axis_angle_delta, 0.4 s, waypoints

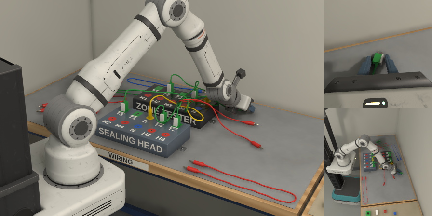R 767 -68 20, 83 5 -56, 6 -100 0, 37. Base. Camera -632 -1001 805, 65 63 -43, 70 -71 2

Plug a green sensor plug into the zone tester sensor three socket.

position: 0.1 0.0 -0.7; rotation: 0.00 -1.00 -0.09 0.1
base: 0.0 0.0 0.0
